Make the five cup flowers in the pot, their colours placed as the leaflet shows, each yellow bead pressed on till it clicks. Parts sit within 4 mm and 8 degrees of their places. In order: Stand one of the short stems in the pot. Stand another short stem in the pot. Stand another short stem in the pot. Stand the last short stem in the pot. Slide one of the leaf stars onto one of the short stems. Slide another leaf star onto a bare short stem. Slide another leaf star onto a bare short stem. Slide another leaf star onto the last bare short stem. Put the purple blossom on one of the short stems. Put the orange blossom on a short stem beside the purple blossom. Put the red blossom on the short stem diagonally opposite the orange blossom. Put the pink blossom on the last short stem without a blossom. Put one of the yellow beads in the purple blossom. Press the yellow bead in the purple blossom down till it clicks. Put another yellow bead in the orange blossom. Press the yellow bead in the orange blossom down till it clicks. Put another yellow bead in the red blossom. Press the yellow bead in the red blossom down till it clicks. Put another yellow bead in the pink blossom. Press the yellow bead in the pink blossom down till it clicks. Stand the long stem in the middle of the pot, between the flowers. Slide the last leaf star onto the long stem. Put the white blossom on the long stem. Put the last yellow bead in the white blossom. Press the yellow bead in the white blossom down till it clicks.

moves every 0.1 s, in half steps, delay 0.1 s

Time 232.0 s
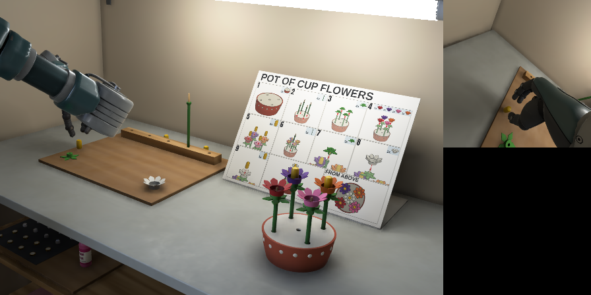C520 R401623605500600499557500582028t515525625i524568625m506568625r490540566l479539559e439581520

R496528499
R498516499
hold
hold
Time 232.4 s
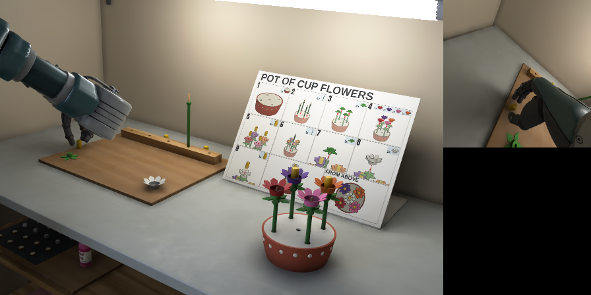C520 R401629605500600499557500582028t515525625i524568625m506568625r490540566l479539559e439582519

Rt500503500i500498500m500497500
Rt500506500i500496500m500495500
R498500499i500496500m500495500
Rt500505500i500496500m500495500
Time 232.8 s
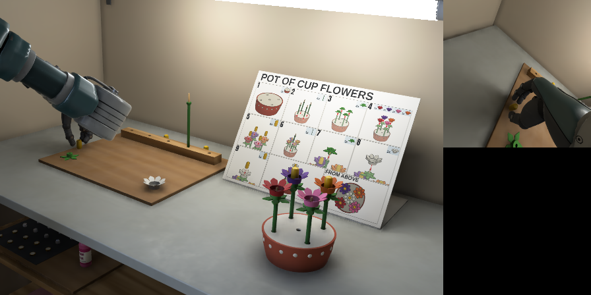C520 R401629605500600499557500582020t515530625i524565625m506564625r490540566l479539559e439582519

Rt500504500i500496500m500495500
Rt500504500i500496500m500495500
Rt500505500i500495500m500495500
Rt500505500i500495500m500495500
